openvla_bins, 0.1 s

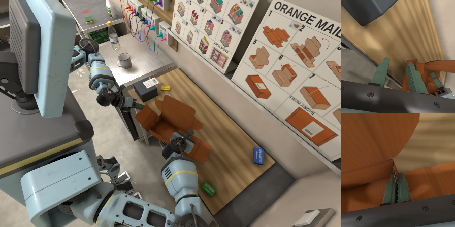R 100 120 874, 44 -18 88, 81 50 -30, 2. L -159 -32 934, 75 22 62, 64 -3 -77, 35. Base. Camera 1713, -1 -56 -83

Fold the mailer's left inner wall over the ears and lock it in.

128 128 128 126 130 127 0 135 130 122 131 131 117 95 128 128 128
